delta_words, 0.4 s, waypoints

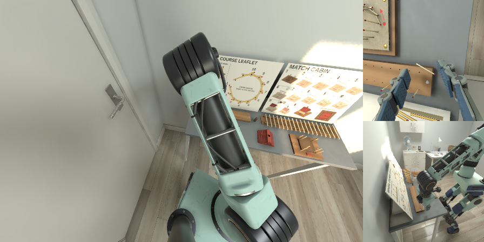R 126 584 480, 25 95 -17, -97 24 -9, 54. Camera 649, 0 84 54, 100 0 0

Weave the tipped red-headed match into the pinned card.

R right 5 down 9 near 3 tipaway 13 cw 32 tipleft 8
